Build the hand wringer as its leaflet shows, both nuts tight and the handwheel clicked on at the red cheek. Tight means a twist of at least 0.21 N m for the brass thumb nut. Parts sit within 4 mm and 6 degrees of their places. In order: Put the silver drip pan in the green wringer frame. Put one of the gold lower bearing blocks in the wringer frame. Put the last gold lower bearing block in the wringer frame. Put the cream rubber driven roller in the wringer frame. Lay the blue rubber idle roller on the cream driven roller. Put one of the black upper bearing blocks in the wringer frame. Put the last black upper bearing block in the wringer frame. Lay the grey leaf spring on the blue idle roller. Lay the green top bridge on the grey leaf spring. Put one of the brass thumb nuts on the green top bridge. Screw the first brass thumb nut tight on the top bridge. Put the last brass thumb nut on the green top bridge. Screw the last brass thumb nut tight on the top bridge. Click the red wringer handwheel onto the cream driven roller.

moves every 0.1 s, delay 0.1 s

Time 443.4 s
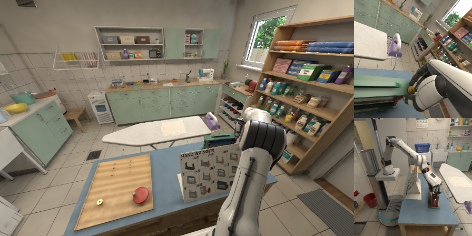C532 R616656434500600499538501592028t527541677i531594678m503587678r486560588l469558579e558562316

Rt487503500i509491500m511505500
Rt495507499i502493499m506499499
Rt501510499i497493499m502494499
Rt504511498i495493498m500492498
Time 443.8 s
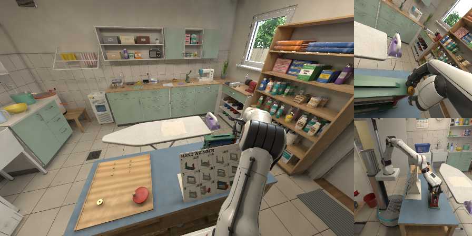C532 R616656434500600499538501592022t511545676i542583677m516593678r486560588l469558579e558562316

Rt505508499i496496500m499493499
Rt506508498i497498499m498494498
Rt507507498i496499499m496493498
Rt509508498i495500499m494493498
Rt511508498i493501499m493491498
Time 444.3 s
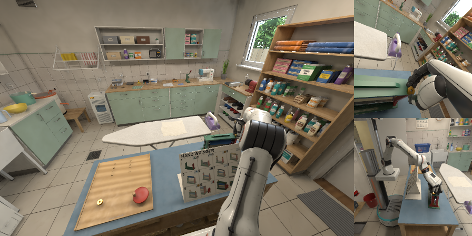C532 R616656434500600499538501592019t513546676i538583678m516591678r486560588l469558579e558562316

Rt512509498i493500499m493490498
Rt512510497i493499498m494489498
Rt510510498i493498499m496489498
Rt508511498m497490498
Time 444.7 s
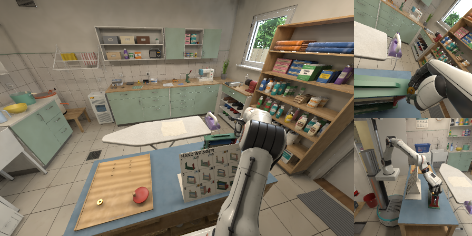C532 R616656434500600499538501592021t522545677i530588678m506586679r486560588l469558579e558562316

Rt505508498i497498499m498493498
Rt506502499i499501500m497497499
Rt506497499i500505500m497500499
Ri501504500m498501499
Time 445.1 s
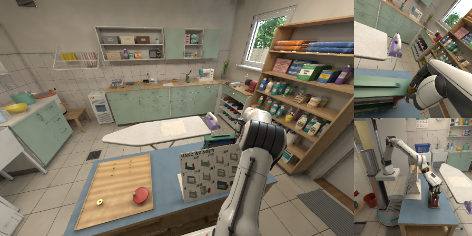C532 R616656434500600499538501593020t527545677i525591678m501583679r486560588l469558579e558562316

Rt499496500i504502500m500504500
R499499499t494497500i507500500m503506500
Rt491497500i508498500m506506500
Rt501500500i499500500m500499500
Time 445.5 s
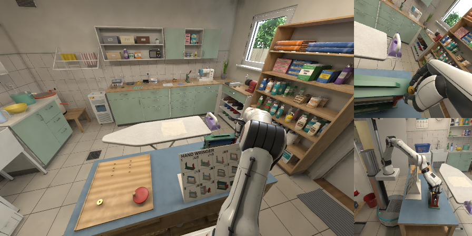C532 R616656434500600499538501592028t529541676i529594678m501586678r486560588l469558579e558562316

Rt500499500i499501500m500501500r500499501
Rt497498500i501501500m505505500r500498505l500500502
Rr500498505
Rt496503500i503497500m505496500l501497505
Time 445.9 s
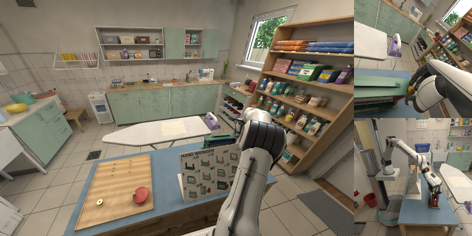C532 R616656434500600499538501592031t525540676i531594678m504590678r486558590l469558580e558562316

R498499499i501496500m501495500
R497499499i500496500m500494499
R497498499501502500500t500503500i500495500m500500499
R498498499501505500500t500503500i500495500
